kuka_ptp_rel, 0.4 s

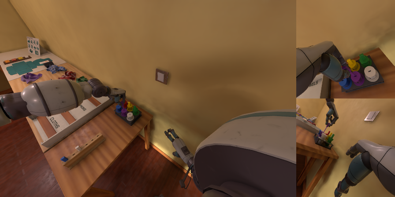R joints -46 -3 14 138 23 -8 -13, 278 -308 73, 57 -10 -82, 80 -14 58, 119, tips 21 -14 152, 30 130 154, 6 130 154. L joints 100 23 -106 94 74 -36 18, 682 -141 187, 0 -2 -100, -49 87 -2, 0, tips 21 -44 153, 24 -71 155, 9 -56 78. Torso joints 541. Camera 133 -43 743, 61 -37 -70, -52 -85 0

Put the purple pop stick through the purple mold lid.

R: PTP_REL {A1 -0.06, A2 0.07, A3 0.03, A4 -0.01, A5 0.07, A6 0.10, A7 0.05}
L: PTP_REL {A1 -0.99, A2 -0.23, A3 -0.16, A4 -0.35, A5 -1.25, A6 0.42, A7 0.44}
